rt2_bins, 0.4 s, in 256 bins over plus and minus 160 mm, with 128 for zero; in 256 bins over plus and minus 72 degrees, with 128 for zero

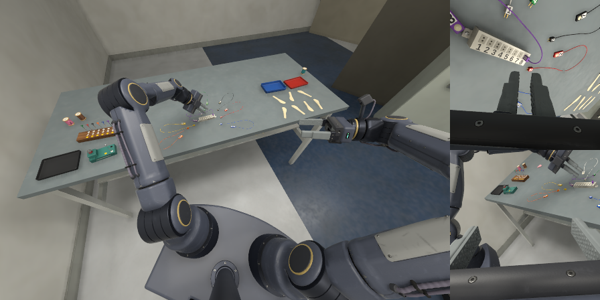R 451 -125 1141, -3 97 -23, 90 -7 -42, 110. L 644 341 932, 43 -43 -79, 78 -25 57, 13. Camera 41 22 1520, 53 17 -83, 31 -95 0

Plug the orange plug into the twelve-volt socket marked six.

0 128 128 128 128 128 128 0 127 129 128 104 169 186 224
